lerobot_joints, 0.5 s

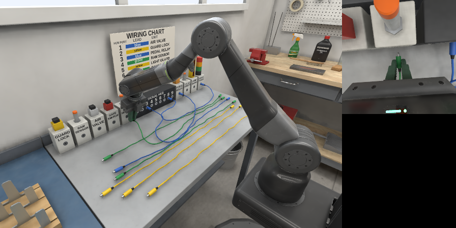R joints -22 51 65 -7 50 25, 709 166 48, 26 0 -97, 0 -100 0, 12. Torso joints 420. Base. Camera 16 627 556, 59 -63 -51, -72 -69 1
{"j1.pos": -21.6, "j2.pos": 51.1, "j3.pos": 64.6, "j4.pos": -6.8, "j5.pos": 50.5, "j6.pos": 25.3, "grip.pos": 10, "t1.pos": 420.3, "forward.pos": 0.0, "left.pos": 0.0, "turn_left.pos": 0.0}

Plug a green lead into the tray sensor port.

{"j1.pos": -21.2, "j2.pos": 52.9, "j3.pos": 61.0, "j4.pos": -6.5, "j5.pos": 52.2, "j6.pos": 24.4, "grip.pos": 0, "t1.pos": 420.3, "forward.pos": 0.0, "left.pos": 0.0, "turn_left.pos": 0.0}
